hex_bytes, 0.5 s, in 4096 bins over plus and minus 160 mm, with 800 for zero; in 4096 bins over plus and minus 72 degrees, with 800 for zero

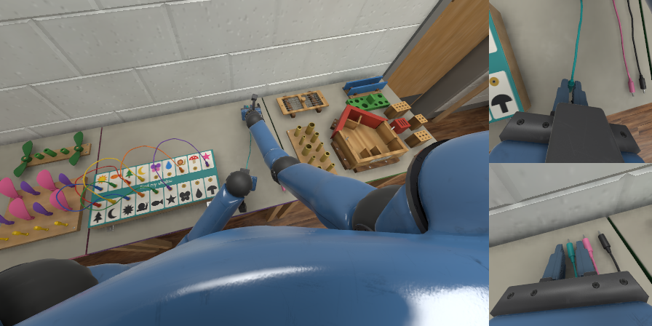R 20 750 722, -12 50 86, 99 0 14, 23. L 3 696 279, 8 91 41, 98 0 -19, 11. Base. Camera 769, 0 89 46, 100 0 0

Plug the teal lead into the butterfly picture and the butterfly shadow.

8077FC7FE7FF7FA804FFD7FE7F9801800800800FFF800800800
